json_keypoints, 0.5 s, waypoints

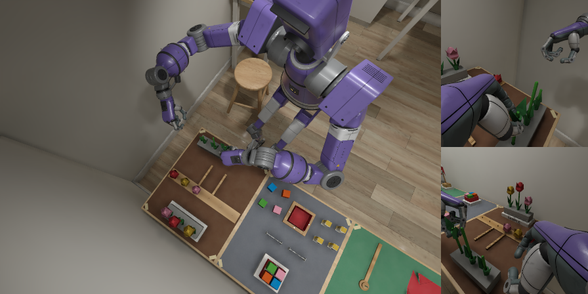R 477 -230 167, -28 41 -87, 83 56 0, 9, tips 18 30 107, 18 64 108, 7 43 74, -10 40 66. L 419 -26 133, -23 -56 -79, -93 37 1, 3, tips 15 -34 124, 16 -59 125, 6 -45 62, -10 -43 56. Base. Camera 601 190 998, -19 -26 -95, -74 67 -4
{"right": {"points": [510.4, -279.6, 271.5, 464.6, -238.5, 167.5, 488.5, -222.2, 167.4], "thumb": [17.8, 29.8, 106.6], "index": [17.9, 64.1, 108.3], "middle": [6.7, 43.2, 73.7], "ring": [-9.8, 40.1, 65.8]}, "left": {"points": [446.4, 41.5, 228.3, 408.1, -21.7, 133.0, 429.5, -30.3, 132.9], "thumb": [15.1, -33.9, 124.3], "index": [15.8, -59.0, 125.1], "middle": [6.5, -45.1, 62.3], "ring": [-9.9, -42.6, 56.2]}, "base": [0.0, 0.0, 0.000]}

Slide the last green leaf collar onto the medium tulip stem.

{"right": {"points": [510.6, -278.9, 270.5, 465.2, -237.4, 166.5, 488.1, -221.8, 166.5], "thumb": [18.0, 29.8, 107.2], "index": [17.9, 63.9, 108.4], "middle": [6.7, 43.3, 73.3], "ring": [-9.8, 40.3, 65.7]}, "left": {"points": [445.9, 41.4, 154.4, 409.5, -22.3, 59.0, 428.1, -29.7, 58.9], "thumb": [16.0, -44.7, 121.0], "index": [17.7, -47.4, 121.2], "middle": [6.4, -45.1, 62.2], "ring": [-9.8, -42.2, 56.9]}, "base": [-0.2, -0.1, 0.000]}
